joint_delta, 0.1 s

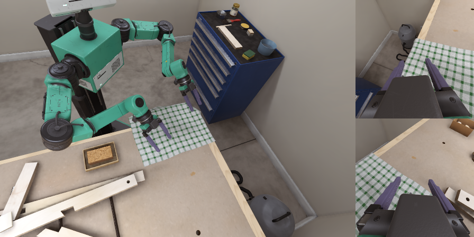R joints 84 61 -105 133 27 -79 96, 520 -181 123, 70 -15 -69, -21 -98 0, 77. L joints 78 54 -93 117 39 -52 60, 582 102 124, 68 -25 -69, -34 -94 0, 59. Torso joints 788. Camera 630 -544 897, -11 56 -82, 91 39 14

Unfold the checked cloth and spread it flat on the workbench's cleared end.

R503501505505507495497500 L500500510503508493494500 T474
